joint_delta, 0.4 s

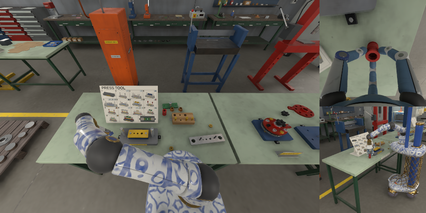R joints -85 61 -37 70 36 61 -100, 311 526 903, 1 -1 -100, -81 59 -1, 32, tips 0 -24 147, 21 12 147, -21 13 147. Torso joints 583. Base. Head 0 50. Camera 17 151 1603, 65 0 -76, 0 -100 0

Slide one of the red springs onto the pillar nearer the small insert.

R499496499499497505502482t500523487i472484481m528484481 B500500500 E499500
